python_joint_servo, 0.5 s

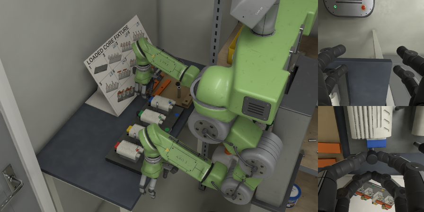R joints 4 5 43 59 130 134 36, 546 -231 82, 0 0 -100, 0 100 0, 11, tips 18 -12 146, 18 16 146, -18 6 145, -18 -5 146. L joints 0 -60 62 107 54 -140 -35, 276 197 103, -1 0 -100, 0 100 0, 80, tips 19 48 146, 18 -48 146, -18 -48 146, -18 48 147. Torso joints 821. Base. Camera -150 957 1355, 33 -63 -70, -89 -45 -2
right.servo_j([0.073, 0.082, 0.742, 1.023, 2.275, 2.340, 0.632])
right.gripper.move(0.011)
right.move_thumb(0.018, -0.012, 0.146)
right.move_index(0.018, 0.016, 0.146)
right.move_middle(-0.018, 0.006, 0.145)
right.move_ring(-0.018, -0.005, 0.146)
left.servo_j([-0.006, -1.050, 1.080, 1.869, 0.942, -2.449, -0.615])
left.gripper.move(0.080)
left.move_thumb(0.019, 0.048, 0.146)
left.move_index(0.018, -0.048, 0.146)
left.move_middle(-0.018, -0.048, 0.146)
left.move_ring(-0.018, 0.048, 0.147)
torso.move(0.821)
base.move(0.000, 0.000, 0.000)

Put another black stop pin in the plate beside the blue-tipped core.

right.servo_j([0.074, 0.084, 0.709, 1.030, 2.302, 2.299, 0.658])
right.gripper.move(0.000)
right.move_thumb(0.018, 0.003, 0.139)
right.move_index(0.018, -0.006, 0.137)
right.move_middle(-0.018, -0.014, 0.135)
right.move_ring(-0.018, 0.016, 0.134)
left.move_index(0.018, -0.049, 0.146)
left.move_middle(-0.018, -0.049, 0.146)
